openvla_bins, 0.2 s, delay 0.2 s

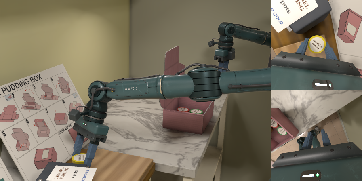R 405 -75 1621, -2 96 29, 66 -20 73, 30. L -160 203 1027, -29 96 6, -64 -24 73, 54. Base. Camera 549, 1 -96 -29

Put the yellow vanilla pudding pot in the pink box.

128 128 128 128 128 128 70 149 111 141 126 141 132 122 128 128 128
